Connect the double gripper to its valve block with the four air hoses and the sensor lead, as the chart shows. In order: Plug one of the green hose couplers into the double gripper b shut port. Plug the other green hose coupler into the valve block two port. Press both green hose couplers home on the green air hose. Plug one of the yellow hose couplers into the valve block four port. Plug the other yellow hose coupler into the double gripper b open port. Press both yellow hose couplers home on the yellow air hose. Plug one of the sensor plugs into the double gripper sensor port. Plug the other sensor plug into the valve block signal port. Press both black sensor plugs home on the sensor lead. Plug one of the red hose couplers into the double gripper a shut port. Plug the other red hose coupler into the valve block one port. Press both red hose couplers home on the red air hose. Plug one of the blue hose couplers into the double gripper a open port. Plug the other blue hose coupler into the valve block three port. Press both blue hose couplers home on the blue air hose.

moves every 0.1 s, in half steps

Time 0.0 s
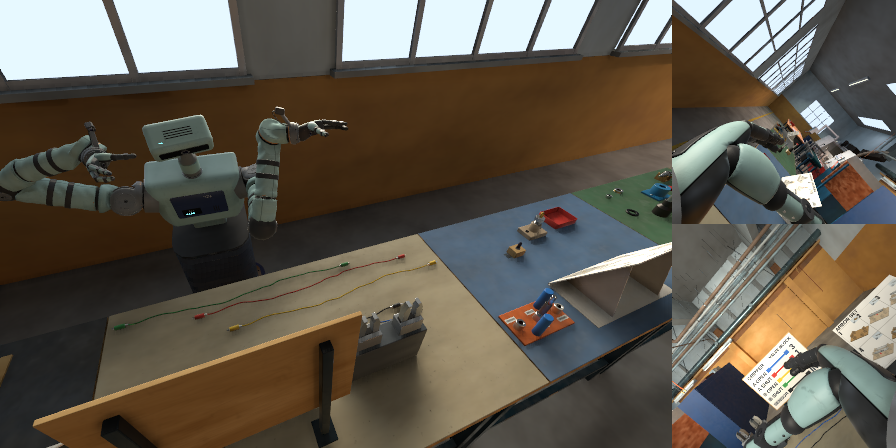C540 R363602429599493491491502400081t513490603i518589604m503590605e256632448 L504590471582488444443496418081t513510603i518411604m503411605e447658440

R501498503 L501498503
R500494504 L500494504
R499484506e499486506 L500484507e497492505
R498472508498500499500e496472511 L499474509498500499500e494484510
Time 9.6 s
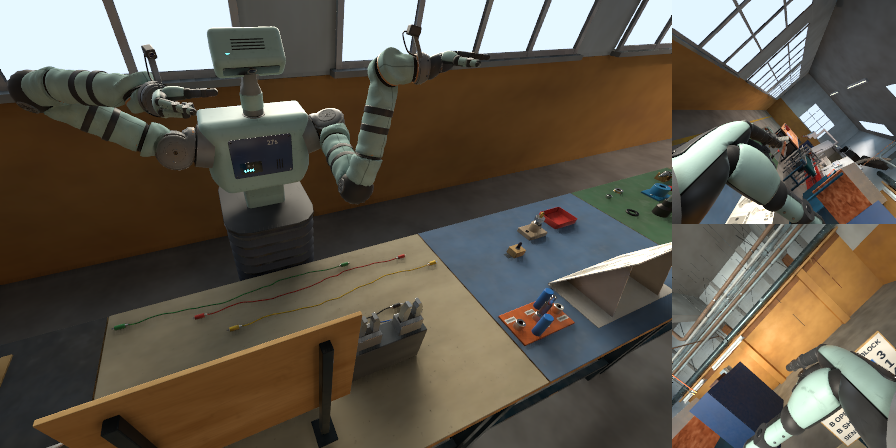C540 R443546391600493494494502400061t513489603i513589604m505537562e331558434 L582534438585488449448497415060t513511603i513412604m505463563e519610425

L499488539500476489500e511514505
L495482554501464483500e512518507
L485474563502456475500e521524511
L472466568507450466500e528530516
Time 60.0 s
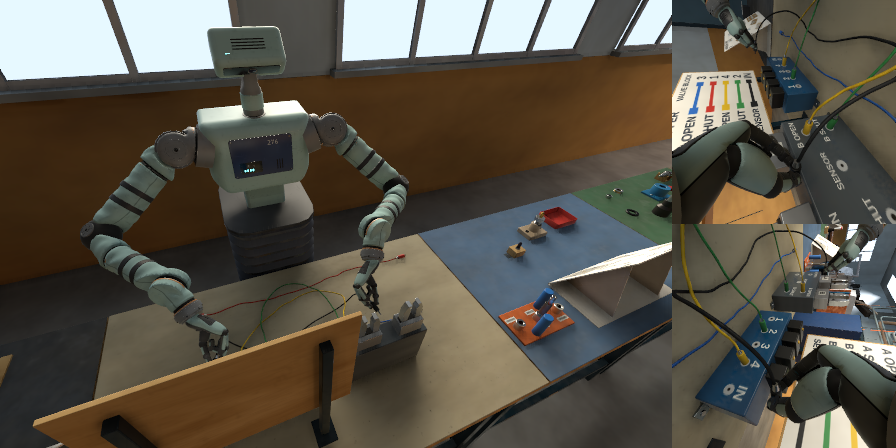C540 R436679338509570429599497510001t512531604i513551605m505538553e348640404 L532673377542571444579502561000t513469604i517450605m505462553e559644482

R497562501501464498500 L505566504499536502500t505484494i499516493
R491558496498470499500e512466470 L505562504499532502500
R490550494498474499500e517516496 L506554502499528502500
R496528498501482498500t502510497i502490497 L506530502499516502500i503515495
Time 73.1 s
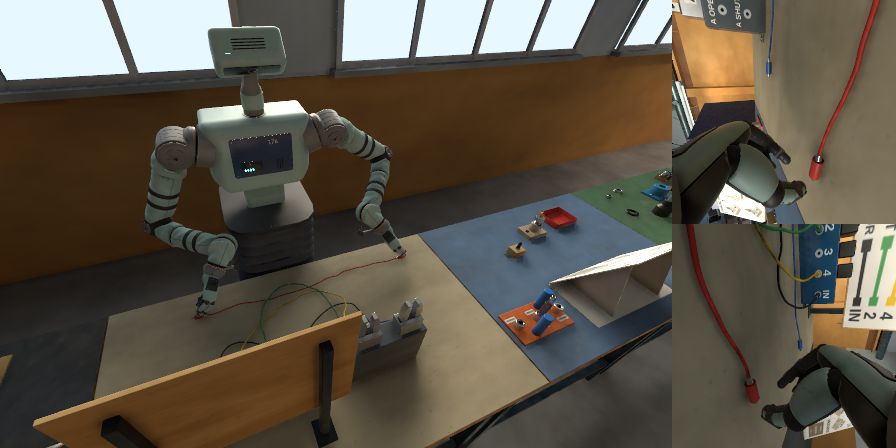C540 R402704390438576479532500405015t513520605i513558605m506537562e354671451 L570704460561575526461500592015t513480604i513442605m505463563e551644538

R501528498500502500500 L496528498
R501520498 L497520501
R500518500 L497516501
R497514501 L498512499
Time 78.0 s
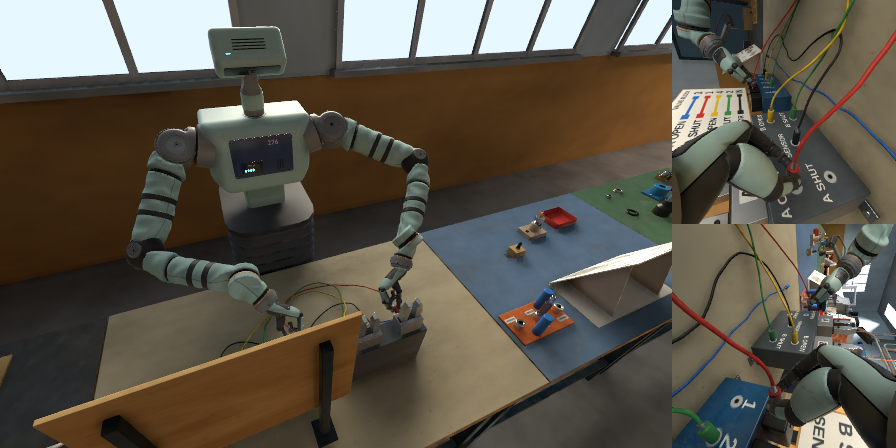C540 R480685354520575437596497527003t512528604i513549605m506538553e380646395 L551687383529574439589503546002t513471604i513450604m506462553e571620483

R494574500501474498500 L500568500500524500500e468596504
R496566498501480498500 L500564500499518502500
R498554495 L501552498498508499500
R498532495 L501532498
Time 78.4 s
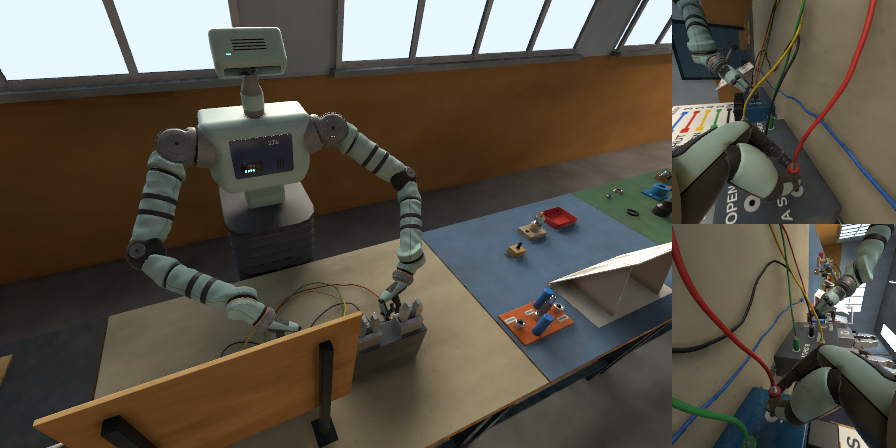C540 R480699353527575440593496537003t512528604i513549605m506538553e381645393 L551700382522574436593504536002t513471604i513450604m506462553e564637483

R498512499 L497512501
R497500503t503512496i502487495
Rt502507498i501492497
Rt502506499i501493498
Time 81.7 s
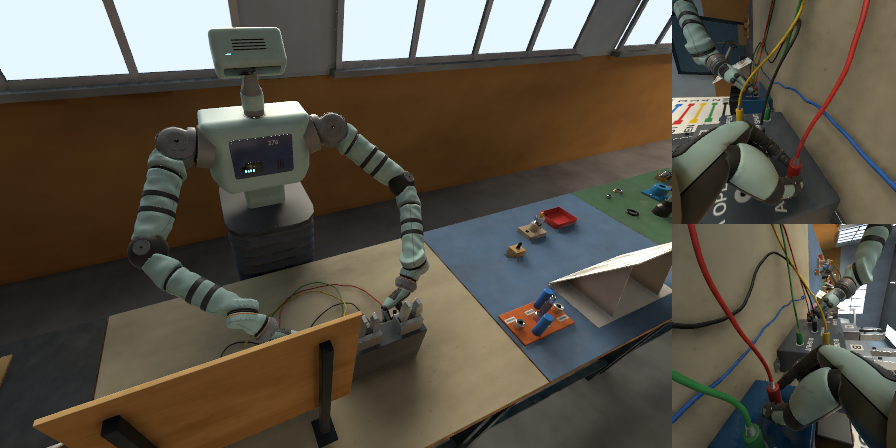C540 R482700348527578444592496539012t514522604i513556606m506537556e387639389 L553701377523576439592503538008t513475604i513446604m506462553e562638478

R494498515497502501500m499499506 L493496512i500498501m500502506
R489498521496502500500m499500505 L492498520498500499500t499503500m500502506
R488498525496502498500m500500505 L491498522496502498500i499498501m500500504
R489498526496502498500m500500502 L489498521497502497500m500499503
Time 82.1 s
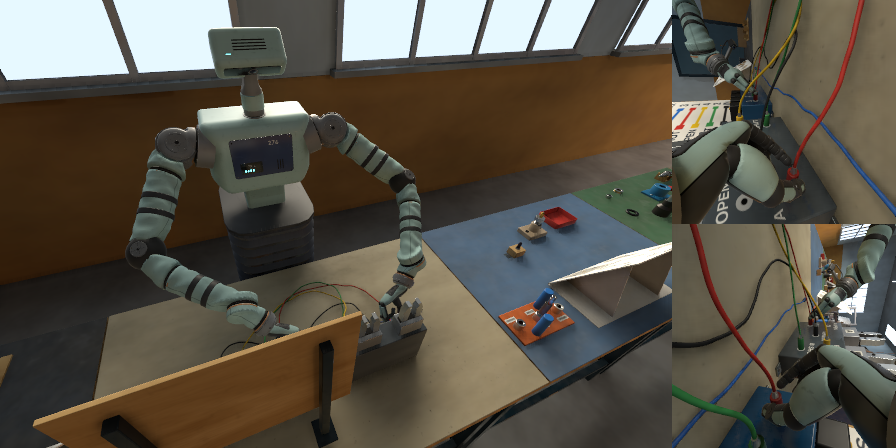C540 R480700353526577442593497538013t513522604i513557606m505536561e383642391 L551701381523575438593503538012t513478604i513444605m506464559e563638482

R491498516m500500501e491508507 L492498514i500499500m499499503
R496498505498500499500m500500501e498498499
Re503498499
Lm500500501
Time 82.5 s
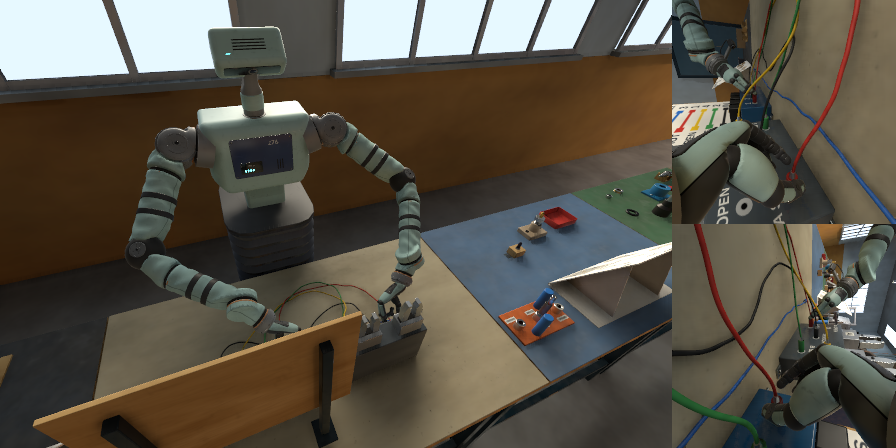C540 R480700354526576441593498538012t513522604i513557606m505536562e382643392 L551702382523575438593503538012t513478604i513443605m505464562e564638483

Rt500503500i500497500 Lt500498501i500503500
R499496502506500502500t500505500i500494500 L500496500507500503500t500496500i500505500
R500496500513500505500 L501496498515500506500t500496500
R499498497517500507500t499504500i500494500 L499496497518500508500t500495500i500505500e502480468
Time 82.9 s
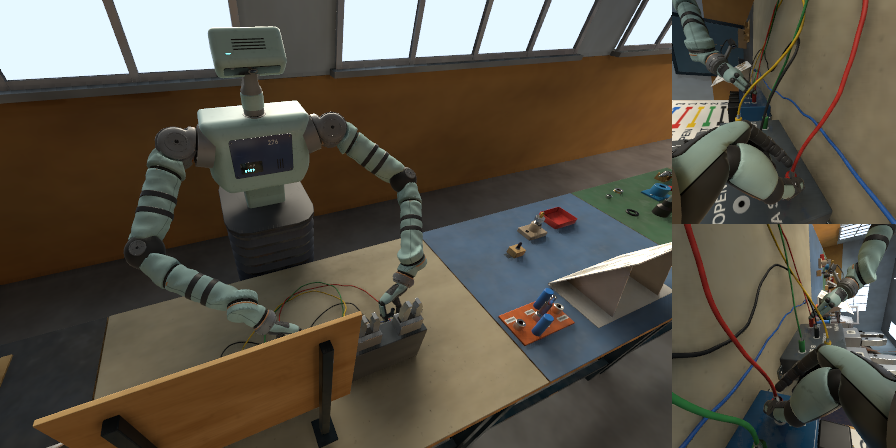C540 R480701353524580446593498537006t513526604i513552606m505536563e383641390 L551702382521580443593503538007t513475604i513447605m505464562e564637481

R499496497515500506500t499504500i500494500 L501498498517500507500t500496500i500505500
R498496499509500504500t499504500e512478486 L501496498511500505500t500496500i500505500
Rt500504500 Lt500496500i500504500
Rt501502499i501495498 Lt500499500
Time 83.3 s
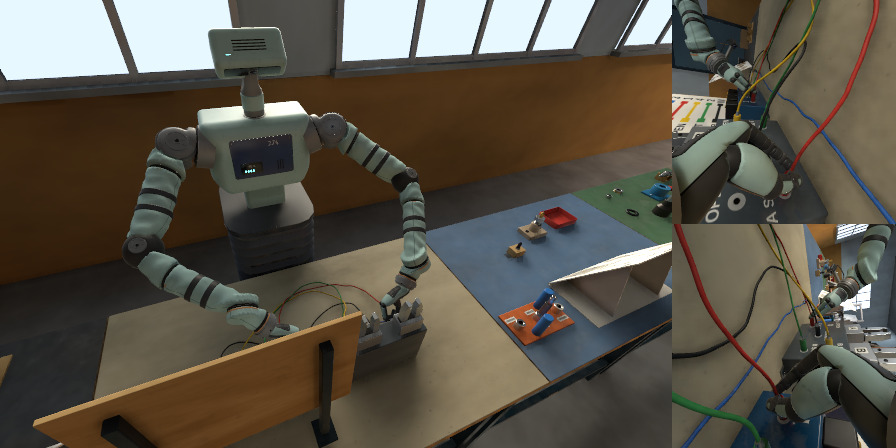C540 R480701353522584450593498537000t512530604i513548606m505536563e386636387 L551702382518584449593503538000t513471604i513452606m505464562e564634477

Rt501507498i502491497m500500498 L498496504t500494498i501507497m500500499
Rt501507498i502490497m500500497 Lt501489496i502513495m500500497
Rt501506498i501493498 Lt501487495i502514494
R501496498m500500497 L499496497m500500497
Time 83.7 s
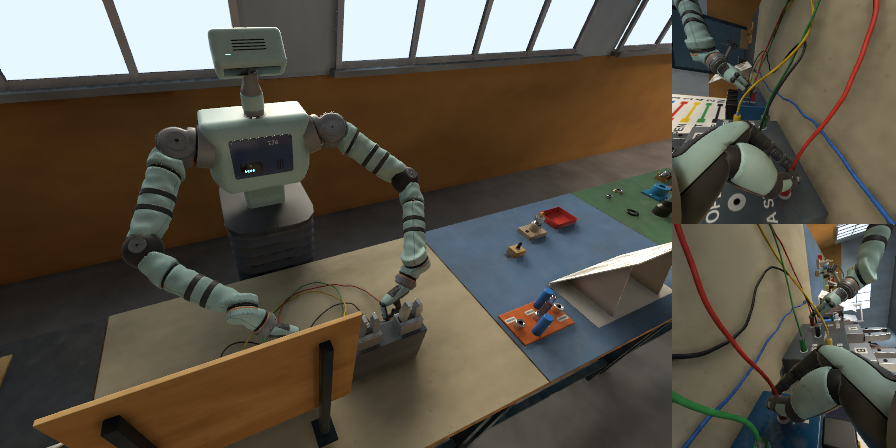C540 R480701353522584450593498537000t513531604i514545605m505536560e386636387 L551702382518584449593503538000t513468603i514454605m505464560e564634477

R502496494m500500497 L500496494i502513495m500500497
R504494491 L504494491t501488496
R503494486t500506498i501492497m500500497 L505494487t501487495i503515494m500500497
R503494482t499508498i501491497 L508494482
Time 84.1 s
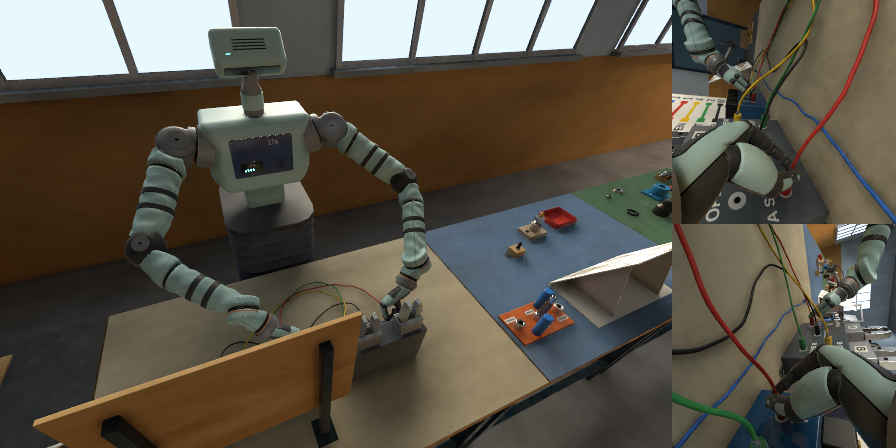C540 R481700352522584451593498538000t515531604i514545605m505537556e388636387 L552702381518584449593503538000t515467603i516454605m505463556e563635476

R504496480t499509497i501489496m500500497 L509494478m500500497
R505496476t499511496i502488495 L507496477
R506496474i502488495 L507498477
R504496474i502489496m500501499 L509498478m500499498
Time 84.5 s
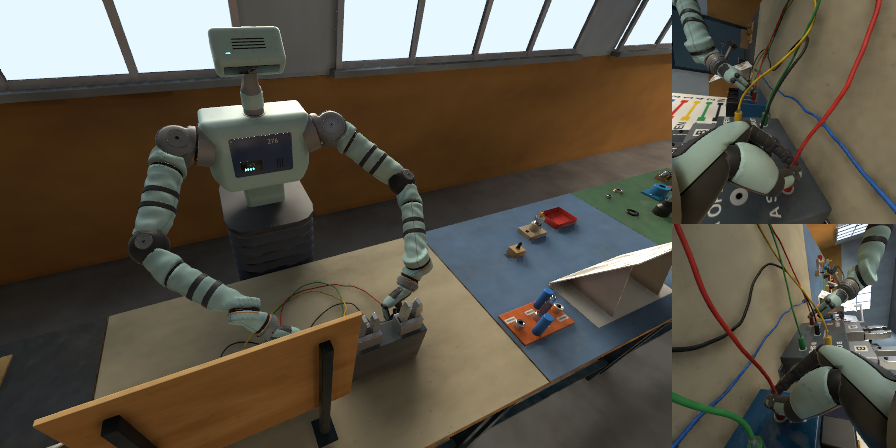C540 R481700351522584451593498538000t516531604i515544605m505537554e389636387 L552701380518584449593503537000t518466603i519453606m505463554e562636473

Rm500501499
hold
hold
R502498486t497509497i500491496 L503498488t496491496i497515493m500500501
R498498495t496501499i499499498m500499504 L499498497t495499499i496506496m500501504
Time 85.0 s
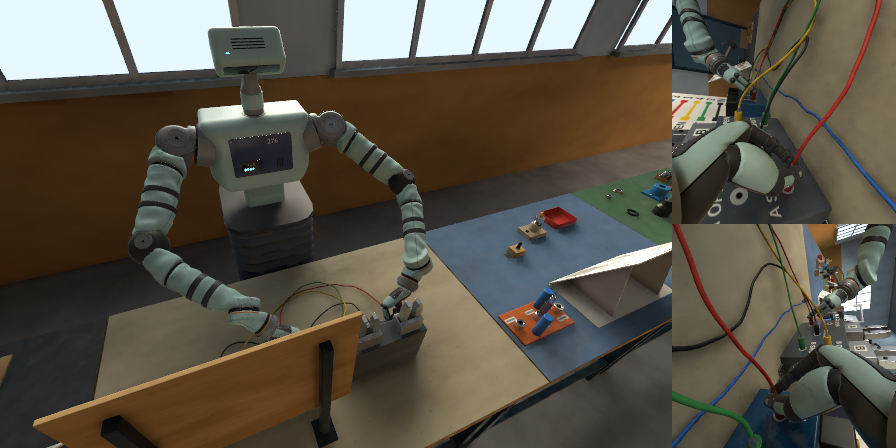C540 R481700351522584451593498538000t516531604i515544606m505538553e389636387 L552702380518584449593503537000t518466603i518453606m505462553e562636474

R495498502t496493500i498509500m500499507 L496496505t495509501i497494499m500501507
R492498510t497490500i498513500m500501506 L496494509t497512501i498488500m500501507
R492496510t498489501i498513500m500500505 L496494509t498513502i498488501m500500504
R494494510t499494501i498509500 L494492508i498491501m500500502
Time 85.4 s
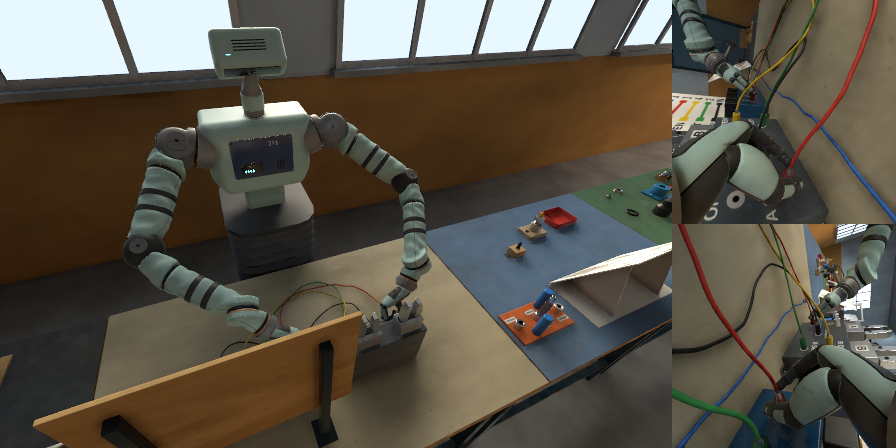C540 R480701352522584450593498537011t513523604i513556605m505537560e386636387 L552702381518584449593503538011t513477604i513444605m505464560e564635477

R495488511i499503500m500499502 L494488510t499503500i499497500m500500502
R495482511 L494482510i500501500
R495470513i500499500 L494470510t500499500i500501500e513474505
R491460516500502500500i500499500 L495460513501498498500
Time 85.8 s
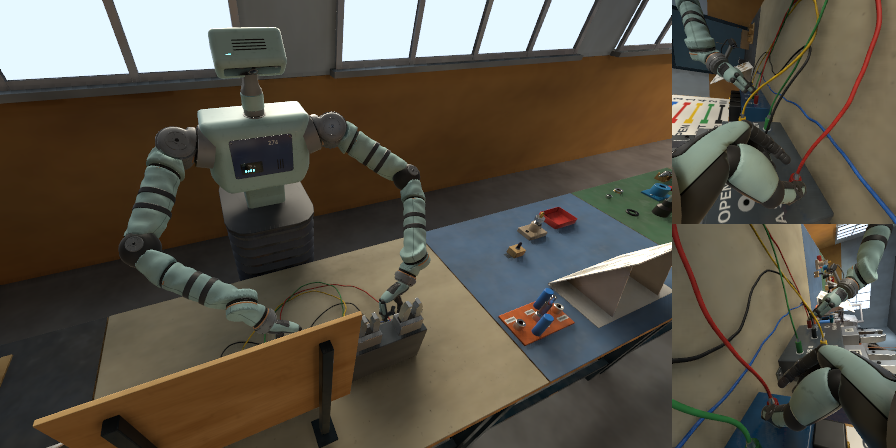C540 R480697354522584450593498537015t512520605i512559605m506536562e384635387 L551698383519584449592503538015t512480604i513442605m505464562e566631479

R488454530499514502500 L493462517500486496500
R481454540497526501500 L489470521500472496500
R472462525496530500500 L486474523500470496500e519430497
R467478508495528502500 L483478521499476497500e510472508
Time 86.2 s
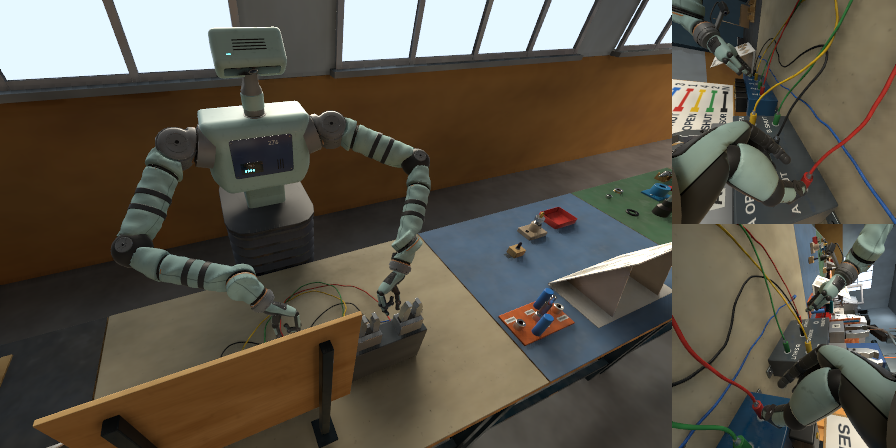C540 R475688360513583446598499522014t512520605i513558605m506536562e377639390 L550692387530583453585500553014t512479605i513442605m505464562e571617480

R459488494495528502500 L486480518498474499500e502522531
R449496481495532502500 L498482516497468497500
R442502474495534502500 L509486515498466495500
R440504473495534502500 L517490511499466493500
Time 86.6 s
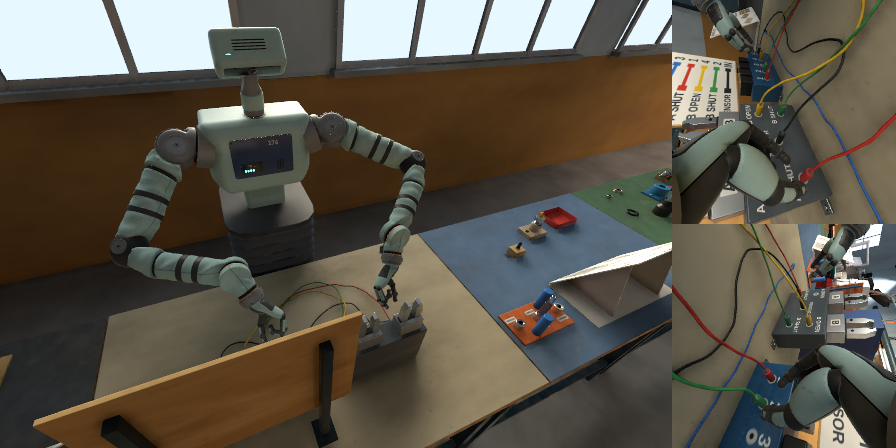C540 R464687356498581442600501498014t512520605i513558605m506536562e370644395 L549689391541582460571499570014t513479605i513442605m505464562e571625488

R438502472494534504500 L522494509497466492500
R436504472494534504500 L527500509496464494500
R439504470495534502500 L529504508498464495500
R439502470495534502500 L531504508499466493500
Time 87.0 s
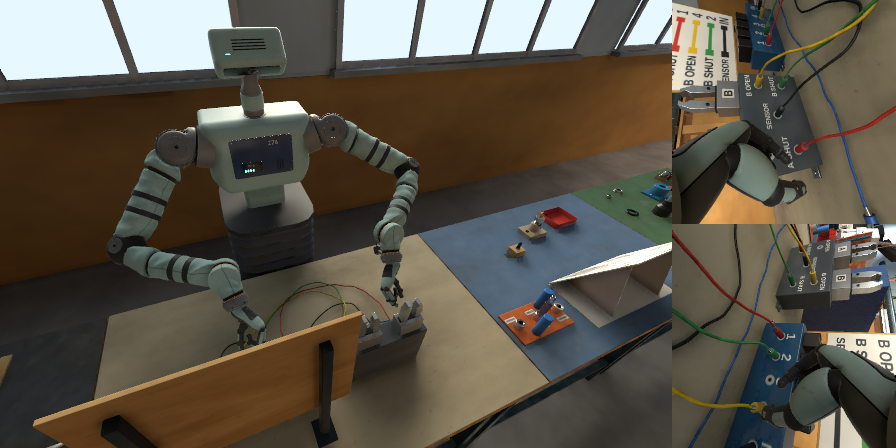C540 R450688349481579442596502472014t512520605i513558605m506536562e365647399 L556689393554579471550497587014t513479605i513442605m505464562e568633492

R439502470496534505500e487506512 L531502508499466493500
R439504470496534505500 L529502508498464495500
R439504470494534504500 L529504508498466495500
R438504472494534504500 L529506508500466494500
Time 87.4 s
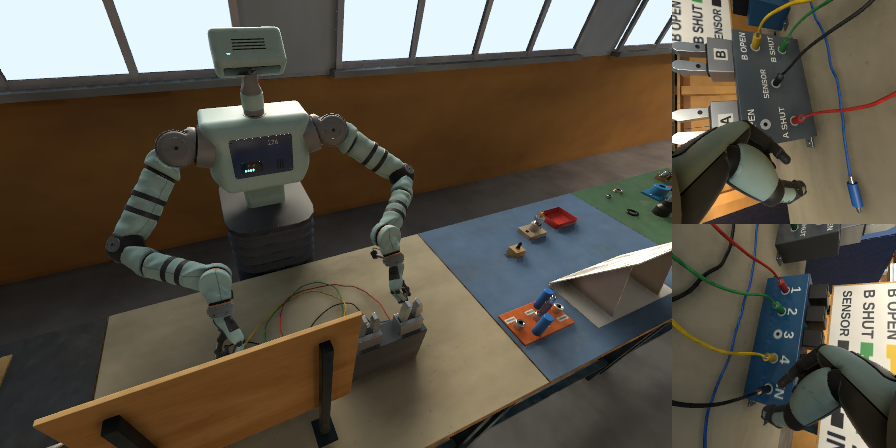C540 R436689343464576446586503448014t512520605i513558605m506536562e362649402 L563690395563576485526497597014t513479605i513442605m505464562e564640492

R439502470494534504500 L527506507500466494500
R439502469495534502500 L524510505499466493500
R440506471495534502500 L520516504499466493500
R442508472494534504500 L516520502500466496500
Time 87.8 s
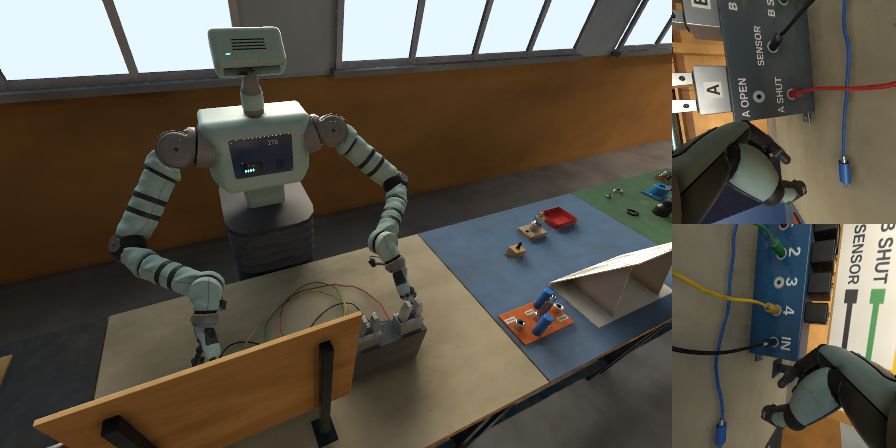C540 R422691336450574455569502428014t512520605i513558605m506536562e361652405 L569692396568574502499498600014t513479605i513442605m505464562e559647489

R444516473496534505500e510508502 L514524503500466496500
R450528475496534505500e517508501 L510526502499466493500
R453536477494534504500 L508530501499466493500
R457544478495534502500 L506532500500466494500
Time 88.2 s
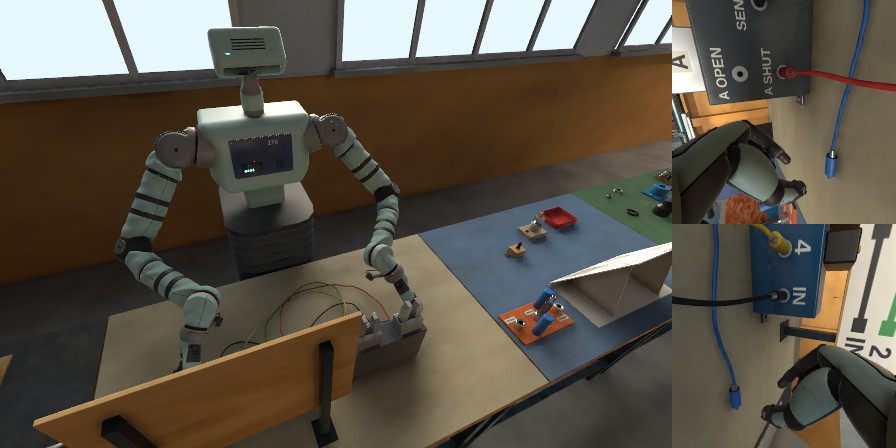C540 R409697330437571467547501412014t512520605i513558605m506536562e365654406 L573699397568571520473499596014t513479605i513442605m505464562e551655483

R469540485497526503500 L504526500500474496500
R487520495497512501500 L500512500499488497500
hold
hold
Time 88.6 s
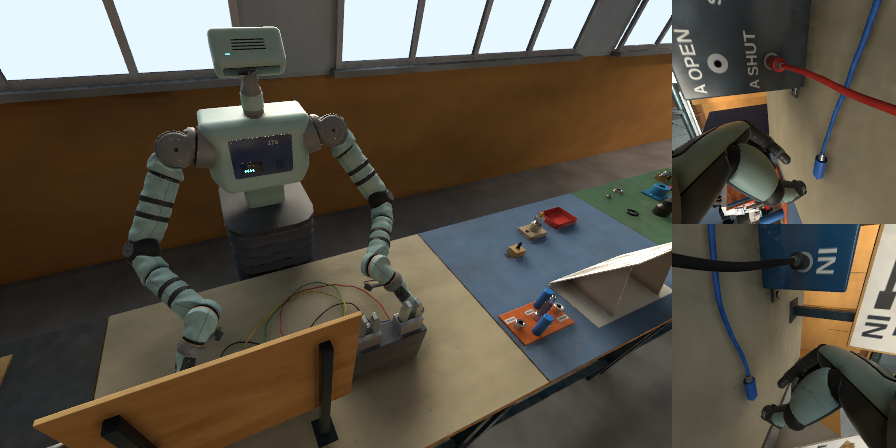C540 R405703328433570474536500407014t512520605i513558605m506536562e368656406 L573702397566570527461501592014t513479605i513442605m505464562e547657479

hold
hold
L499498502
R500498500 L499500502
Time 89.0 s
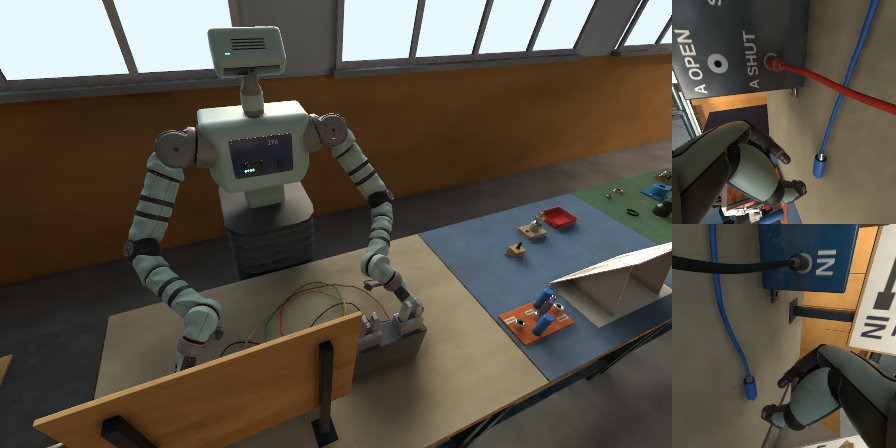C540 R405703328433570474537500407014t512520605i513558605m506536562e368656406 L573702397566570527461501592014t513479605i513442605m505464562e547657479

hold
hold
R501496503
hold
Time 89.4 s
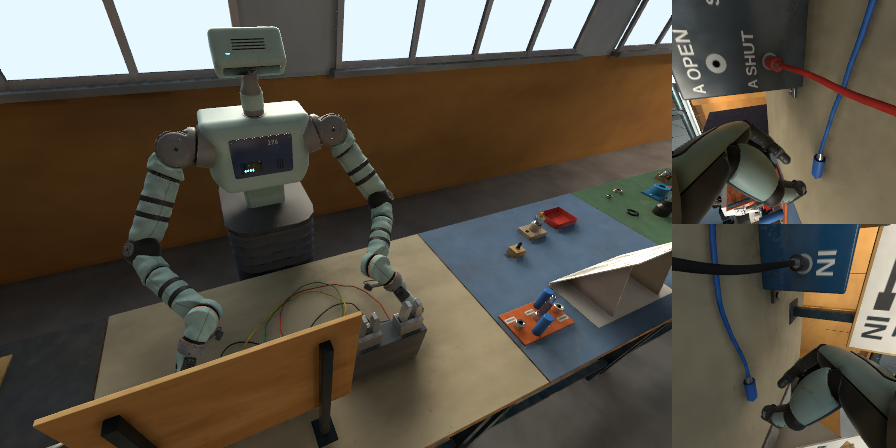C540 R406703328433570474537500407014t512520605i513558605m506536562e369656406 L573703397566570527461500592014t513479605i513442605m505464562e547658479

R500504500 L499504502
R500520500 L499520502
R501528503500498500500 L499528502e497500490
R501524503 L497524501
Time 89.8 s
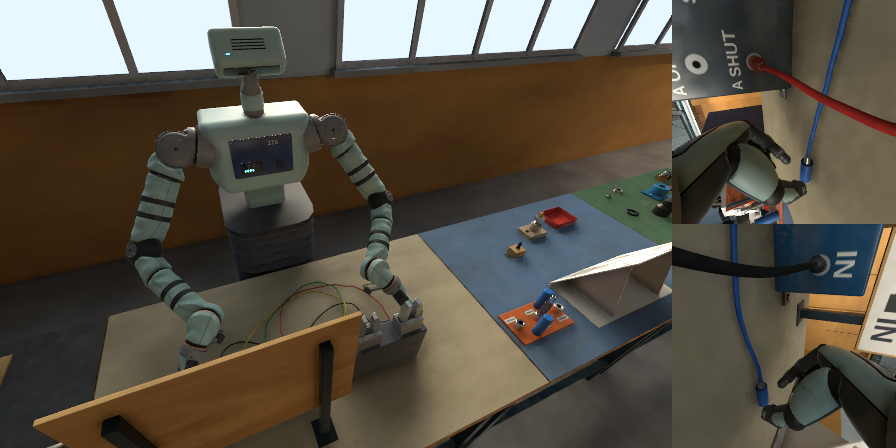C540 R406708328433570473537500407014t512520605i513558605m506536562e370657406 L573708397566570527461500592014t513479605i513442605m505464562e546658478

R499518502 L497518501
R499514502 L498514504
R499510502 L498510504
L499504502
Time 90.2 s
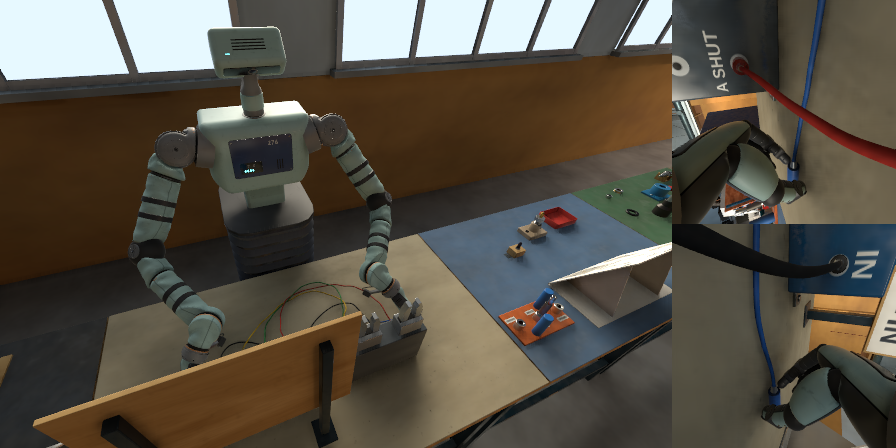C540 R406711328433570473537500407014t512520605i513558605m506536562e371657406 L573711398566570527461500592014t513479605i513442605m505464562e545658478

hold
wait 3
Rt500506500i500495500 Lt500494500i500506500
hold
Rt500506500i500495500 Li500506500
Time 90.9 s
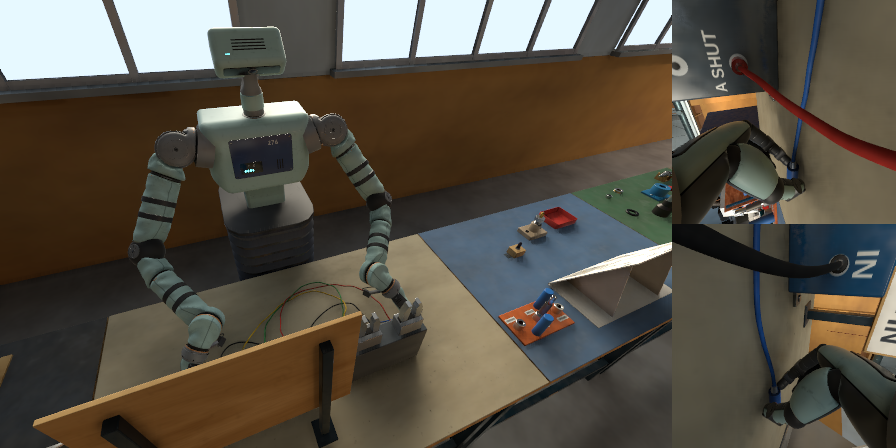C540 R406711328434570473537500407009t512524605i513555605m506536562e371657406 L573711398566570527461500592009t513476605i513445606m505464562e545658478

Rt500506500i500495500 Lt500494500i501506500
Rt500506500i500495500 Lt500495500i501506500
Rt500506500i500495500 Lt500494500
Rt501504499i501496499 Lt501494498i501506498
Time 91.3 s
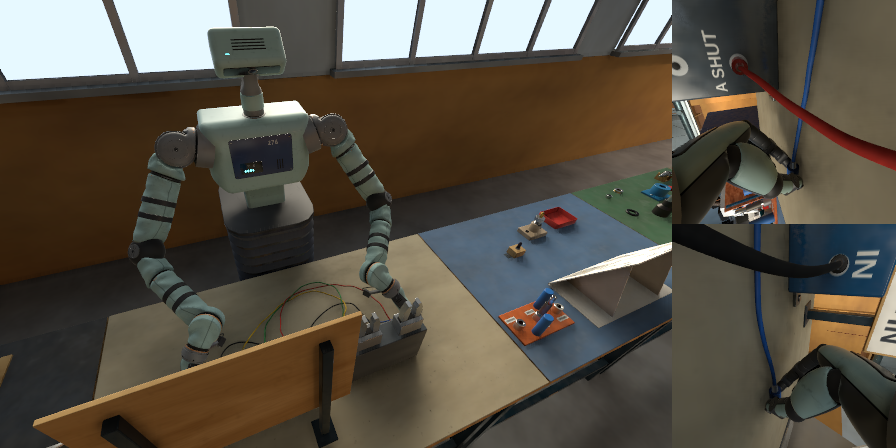C540 R406711328434570473537500407003t512528605i513552606m506536562e371657406 L573711398566570527461500592003t512472605i513449606m505464562e545658478

Rt501509496i501490496m500500499 Lt502488495i502512495m500500498
Rt502515494i503485494m500500497 Lt502483493i503517493m500500497
Rt502517493i503484494
Rm500500497 Li502517493m500500497
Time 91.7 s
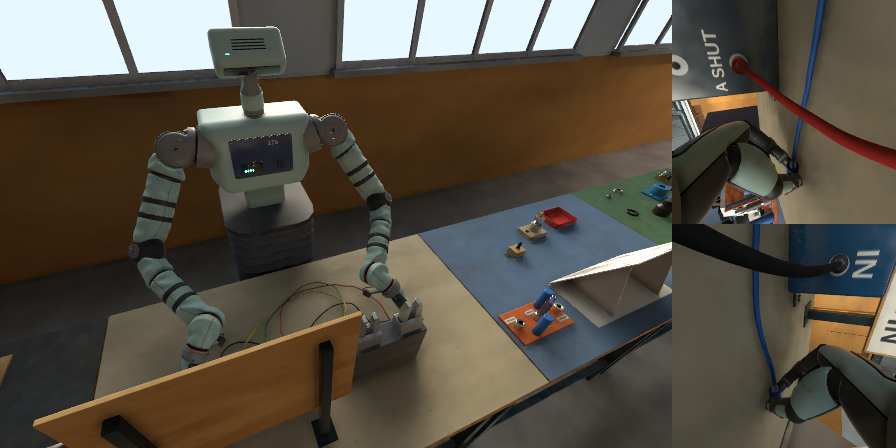C540 R406711328434570473537500407001t513529604i514550605m506536560e371657406 L573711398566570527461501592002t513471604i514450606m505464560e545658478

Rm500500497 Lm500500497
Ri502484494 L499498502502500501500
Rm500500497
Lm500500497
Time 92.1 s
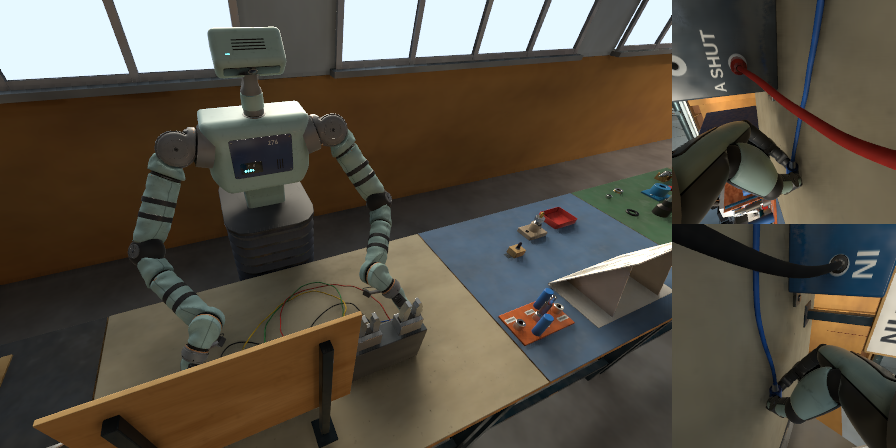C540 R406711328434570473537500407001t513530604i513551605m506536557e371657406 L573711398566570528461500592002t513471604i513450605m505463557e545658478

R502488505 L496486500
R510468508m500500498 L489468500
R517454518500494500500 L483454504498506499500m500499498
R520446536500480500500e463492506 L478450512498520499500
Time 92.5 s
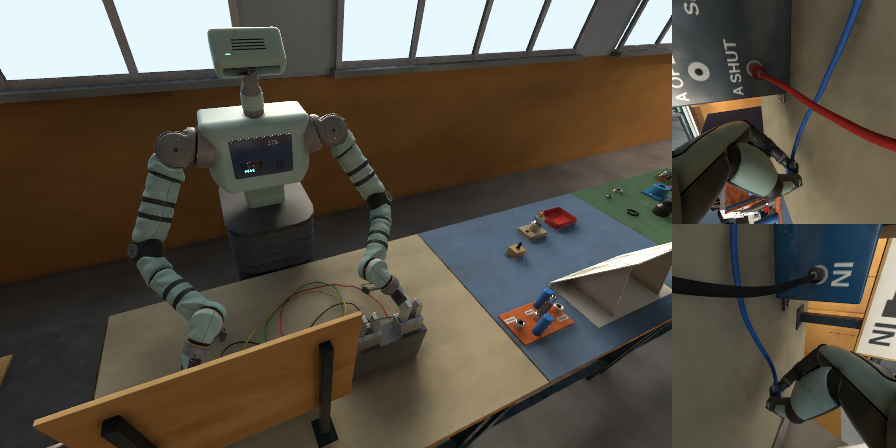C540 R408705329434570472539500408001t513530604i513551605m506537554e370657407 L571705397567570526463500593002t513471604i513450605m505463554e546658479

R524444551500468500500m500501499 L474450522500530500500
R525444556500464500500 L472450525500534500500
R524446557500466500500 L470454526499536502500e543466548
R525448556500466500500 L470454526499534502500e545460544
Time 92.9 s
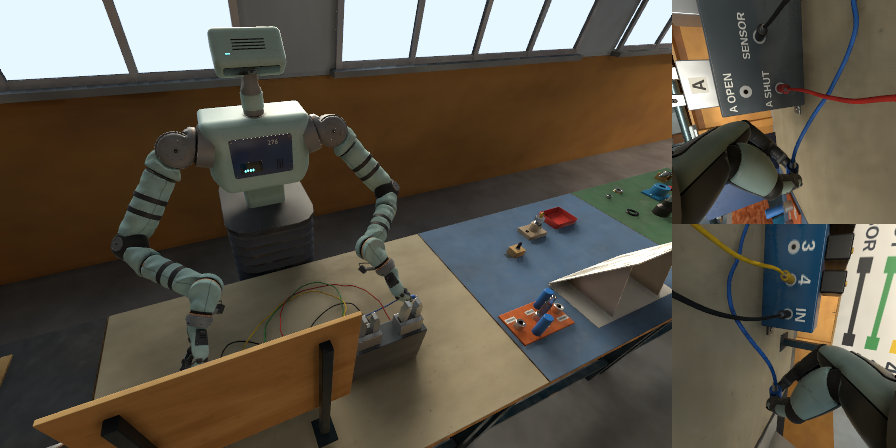C540 R414693341444570456561499421001t513530604i513551605m506537553e358654410 L565695402571570508488501599002t513471604i513450605m505462553e555653491

R528450553500466500500 L473454524500534500500
R532452548500466500500 L475454520500536500500
R540452540501464498500 L474454515500536500500
R547456532501464498500e489470478 L473454508499534502500
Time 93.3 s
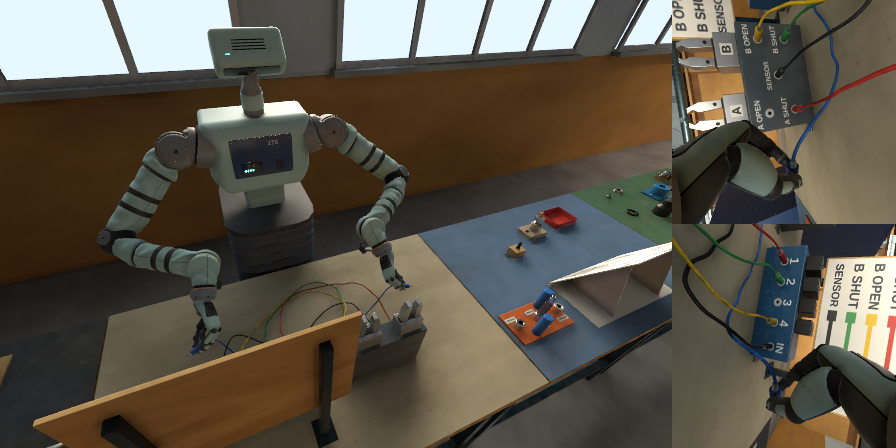C540 R422683350458570442580499440001t513530604i513551605m506538553e351650410 L559685405571570489515501599002t513471604i513450605m505462553e563643499

R555462525500466500500e502472473 L472454499499534502500
R563464515500466500500 L474456489499536502500
R568466513501464498500 L477458482500536500500
R568468513501464498500 L477458478499534502500
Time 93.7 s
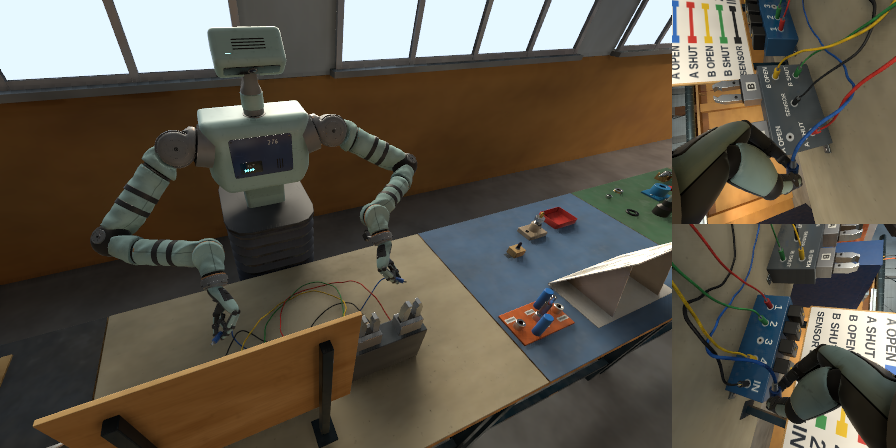C540 R436675354475570433593499463001t513530604i513551605m506538553e353644404 L553676403565570470541501591002t513471604i513450605m505462553e569632500

R565470510501464498500 L476460473499534502500
R562474506501464498500 L479464472499536502500
R555486503501464498500 L484474472499536502500
R545506497501464498500 L490488472497536501500
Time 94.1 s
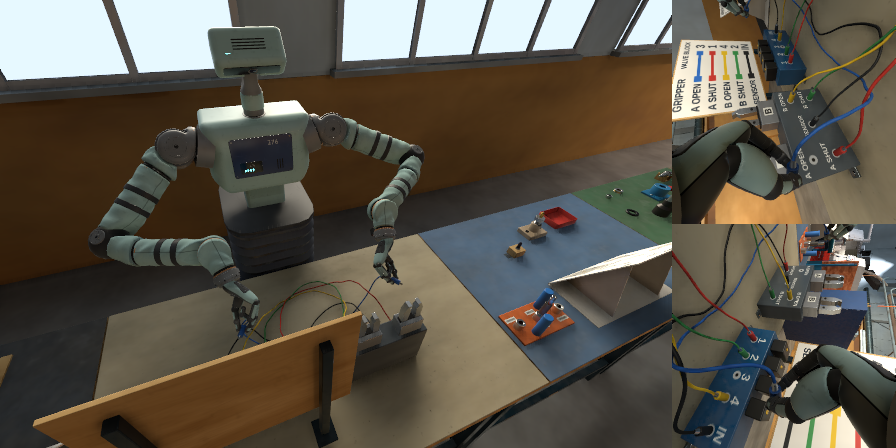C540 R451671356494570429599499490001t513530604i513551605m506538553e358639397 L548669396554571454563502578002t513471604i513450605m505462553e572623497

R531528487501464498500 L496502472497536501500
R519548480499464497500 L501516472499536502500
R511560474499466497500 L507528473499536502500
R508566471501466498500 L509536473499536502500
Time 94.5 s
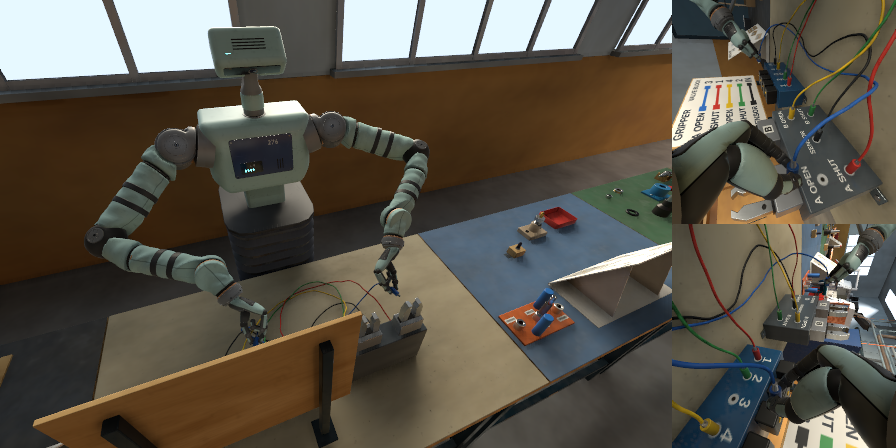C540 R457681351513570429599498516001t513530604i513551605m506538553e359636394 L548673389539570440582503557002t513471604i513450605m505462553e573616491

R505566472501466498500 L511542474499534502500
R504564474501470498500 L515542474498530499500
R503558477501478498500 L517538481499522497500
R501548483 L510540491
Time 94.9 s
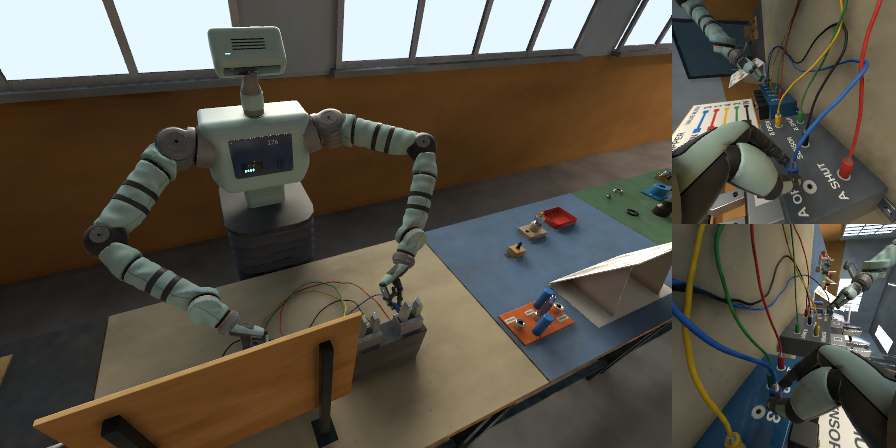C540 R459695346529570434593497537001t513530604i513551605m506538553e366629388 L551683382525569432593504537002t513471604i513450605m505462553e571603473

R499532493 L503534497502502501500
R501512503500498500500
R498500504
L497498503
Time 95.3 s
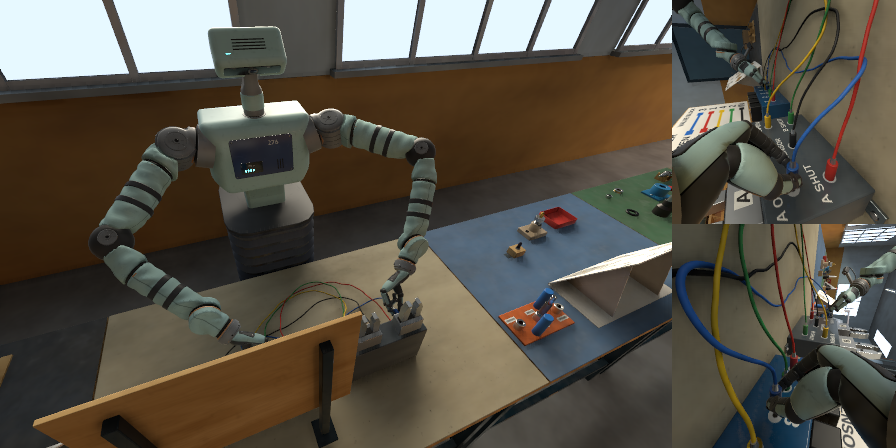C540 R460700344530570435592496539001t513530604i513551605m506538553e369630388 L551687382524570432593504537002t513471604i513450605m505462553e570605470

hold
hold
R501498498500498500500 L499496497502502501500
R502498496500496500500 L500496496504502502500
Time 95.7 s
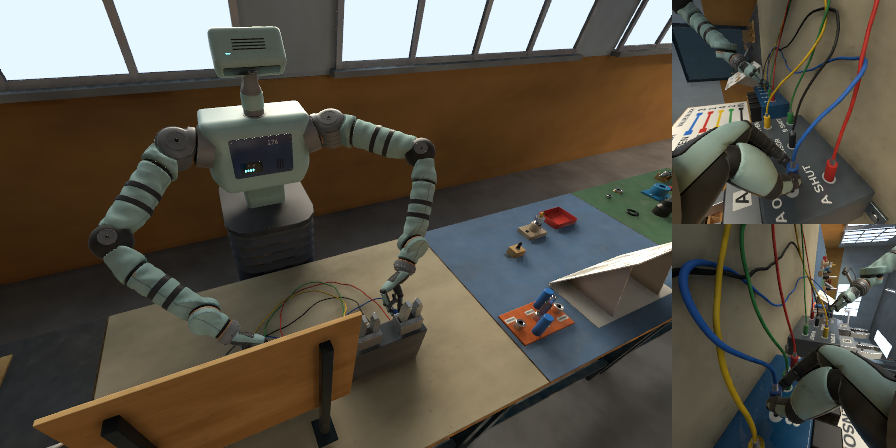C540 R460700344530570435592497539001t513530604i513551605m506538553e369629387 L551688381523570433593504536002t513471604i513450605m505462553e569604469

R500498494 L500498496
R500498496 L502496494
R502496496 L502496494
R502496494t501515495i503483493m500500499 L502496494
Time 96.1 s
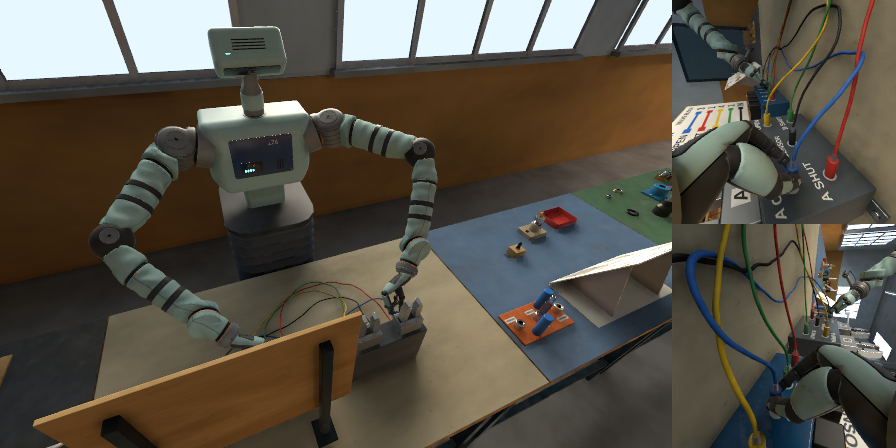C540 R460700342531570436591496541001t513530604i513551605m506538553e371627386 L552688380523571433593504536002t513471604i513450605m505462553e568604467

R502496494 L500496494
R502496494 L500496494
R503496493 L502496494
R503496493 L502496494
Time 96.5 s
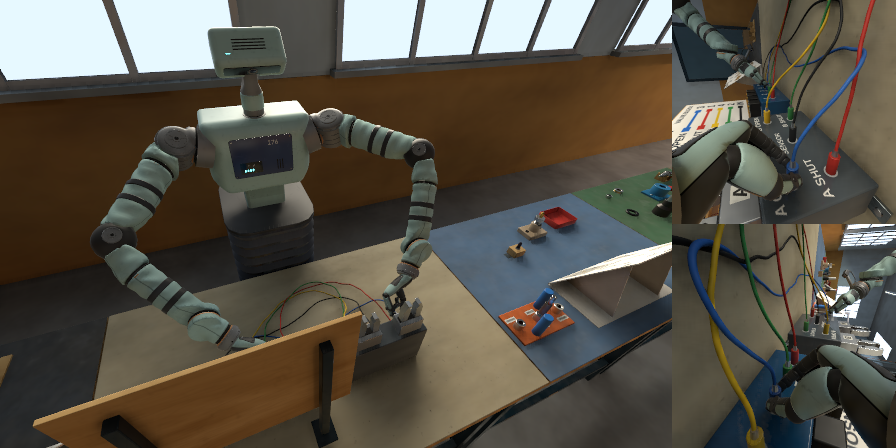C540 R461700341531570436591496540002t512529605i513550605m506538552e374626385 L552688378523571434593504536002t513471604i513450605m505462553e567603465

L502496496
hold
hold
R502498496t500508497i501492497 L502498496t501492497i502509497
Rt499500500i500500501 Lt499500500i500501500
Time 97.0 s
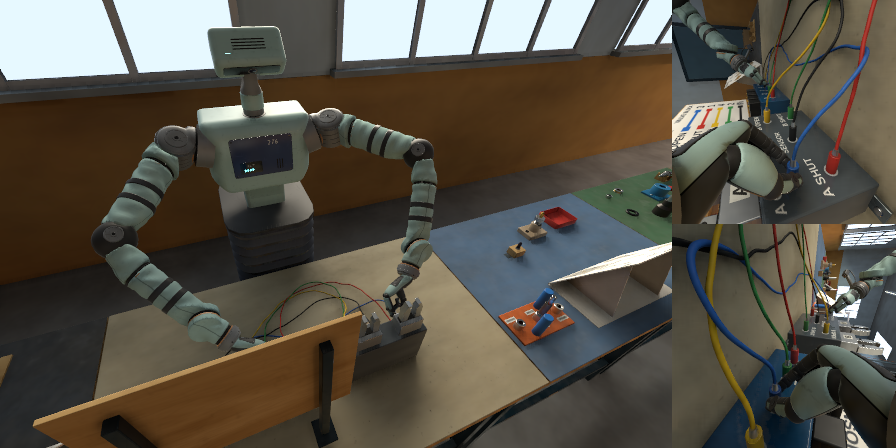C540 R461700340531570436591497540002t513529605i513550605m506538552e374626384 L553688378522571434593504536002t514471604i513450605m505462553e567604464

R502498496t500499500i500501500 L502498496t500501500i500499500
Rt500498500i500501500 Lt499502500i499498500
Rt500498500i500502499 Lt500502500
Rt500498500i500503500 Lt500502500i500498500
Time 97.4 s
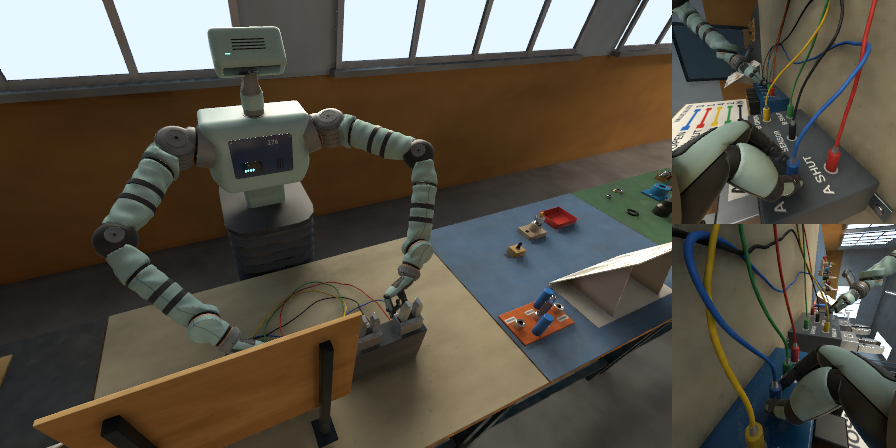C540 R462700339531570436591496540006t513527605i513552605m506537552e375625384 L553688377523571434593504536006t513473605i513448606m505462553e567604464

Rt500494500i500506500m500499504 Lt500505500i500495500m500500502
R496496505i500503500 L496496505m500501506
R494498515500502500500t500496500i500502500m500500505 L493496512499498497500t499503500m500500504
R493498523500504500500m500500505 L489498521m500500502
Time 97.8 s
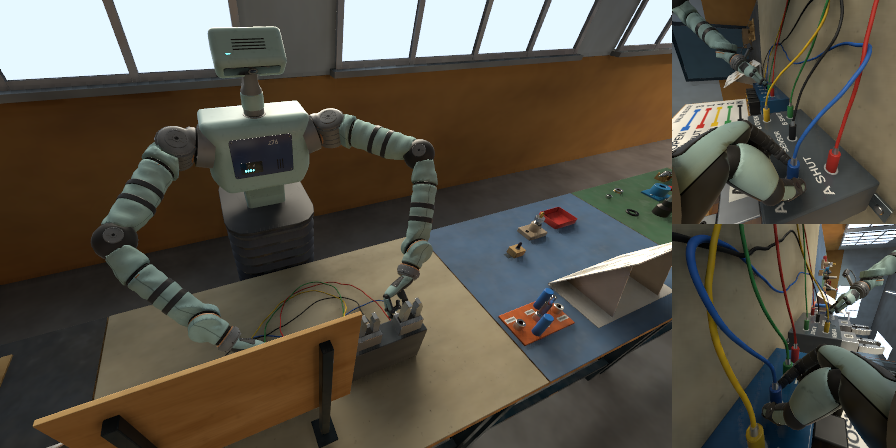C540 R461700341531570435592497540012t513522605i513557605m506537556e373627385 L553688378524571434593503537012t513478605i513443606m505463557e568604465

R491498527497504501500m499500505 L489498526498498499500m500501503
R490498524497504501500m500500502 L490498524498498499500m500501504
R492496514m500500502 L494496515
R498496506m500500502
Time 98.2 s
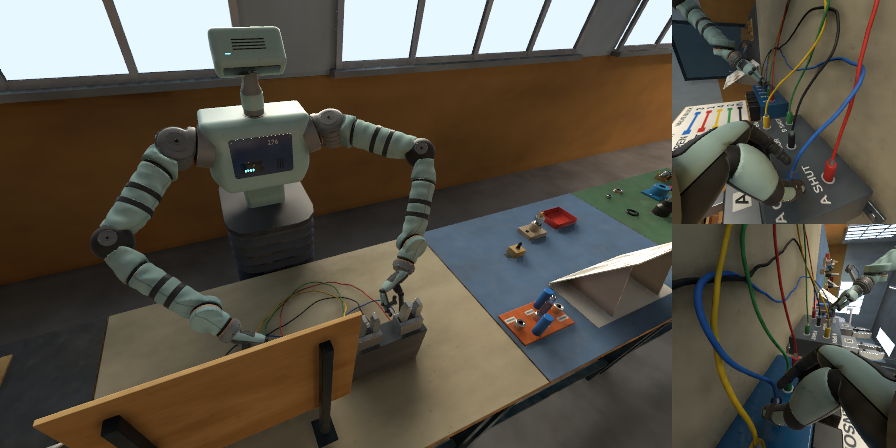C540 R459700345528569434593498537013t513521605i513557605m506536560e368632389 L551688382525570433593503538013t513478605i513443606m505464561e570606471

L499498502m500499502
hold
R499498502502500501500t500504500i500498500 Lt500497500i500504500
R501496503512498503500t500506500i500495500 L497496501511500505500t500495500i500506500
